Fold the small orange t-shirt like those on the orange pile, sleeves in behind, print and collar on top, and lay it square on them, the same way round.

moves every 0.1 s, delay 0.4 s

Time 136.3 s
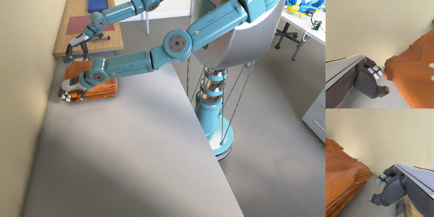C546 R395643479487596474407479471034t516522625i522572626m504572625e485589534 L410644409477596518597521513034t515478624i521429625m504429625e514584405

R506475508502500501500 L509474496498500499500
R508472508502500500500 L511472496498500499500
R510472508502500500500 L512472497498499500500
R512475507502500500500 L513476499
R513479506502500501500 L514479502498500499500
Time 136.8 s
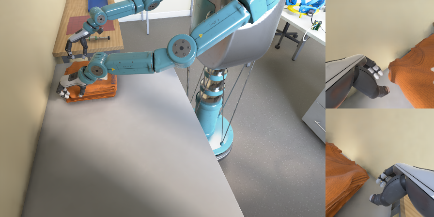C546 R395637481486596475407479471034t516522625i522572626m504572625e485590539 L412637407477596516597521513034t515478624i521429625m504429625e518586398

R514481504502501500500 L516481504498500499500
R517483504502501500500 L518482505498500499500
R520483505502500499500 L520484505
R522484505502499499500 L522485506498499498500
R523485506502500499500 L524485507498499498500e510498486
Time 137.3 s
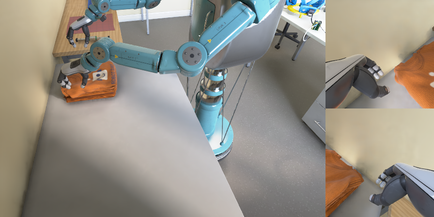C546 R400624484485597479407479470034t516522625i522572626m504572625e486591549 L418625406477596513597521513034t515478624i521429625m504429625e524587389

R526487506503500499500 L527486507498500498500
R528488506503500498500 L529488507499500497500
R530489507503500498500 L531490508499499497500
R531491508503499498500e505499516 L532491509499499497500
R529494507502499498500e505499515 L530493509499499497500
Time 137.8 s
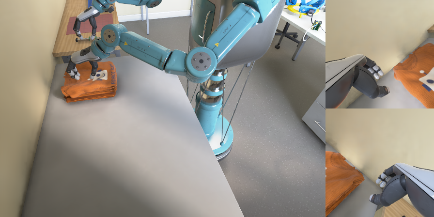C546 R412615488485597482407480470034t516522625i522572626m504572625e488592556 L430615409479597509597520514034t515478624i521429625m504429625e530587382

R525496506502500498500 L527496507499500497500
R519499504 L520499505499500498500
R514500503501499499500 L514500504499500498500
R508500502 L507500503
R502499501500500499500
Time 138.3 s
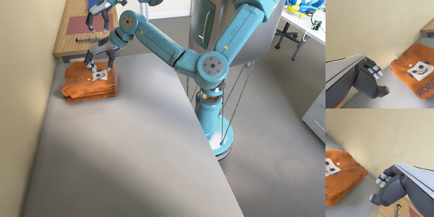C546 R427609492487598487406484469034t516522625i522572626m504572625e491593564 L446609413483598506598516515034t515478624i521429625m504429625e537588376

L500500500
hold
hold
Lt500502500i500496500m500499500
Lt500515501i500481499m500489500
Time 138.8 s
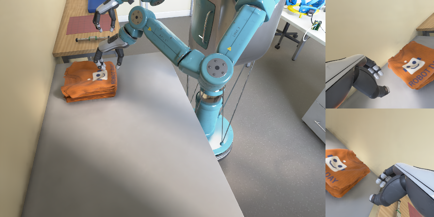C546 R434609493489599488406486468034t516522625i522572626m504572625e493593567 L453609415485599505598514515034t515478624i521429625m504429625e539588374

Lt498534498i500465495m500475499
Lt499545490i500451484m500452489
Lt500543483i500463486m500455486
Lt501526485
Lt501514490i500490493m500488493
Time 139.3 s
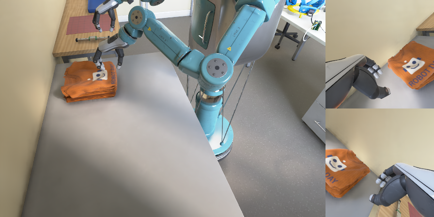C546 R434609493489599489406486468034t516522625i522572626m504572625e492593567 L453609415485599505598514515050t515485625i521418625m504423625e539588374

Lt501506495m500493495
Lt501503497
hold
L498501499
L495504497500499499500
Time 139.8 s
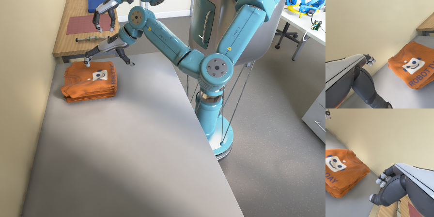C546 R434609493489599489406486468034t516522625i522572626m504572625e492593567 L453609415485599505598514515096t514534609i521374610m504374612e539588374

L491508496
L487512494500498498500
L483516493501497497500
L480519492501497497500
L480521492500497497500
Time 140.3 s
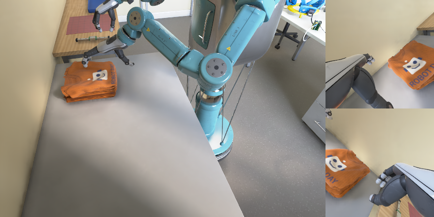C546 R434609493489599489406486468034t516522625i522572626m504572625e492593567 L451610414486599505598513515096t516536607i521371607m504370608e539588374

L481522492500497497500
L482523493500497497500
L483524494500497498500
L484524495500497498500
L485524496500497497500
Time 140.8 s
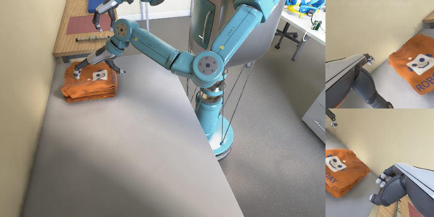C546 R434609493489599489406486468034t516522625i522572626m504572625e492593567 L442619410491600505598508520096t516536607i521371607m504370608e534589379

L486525497500497498500
L487526498500498499500
L489527498
L489528499
L491527501
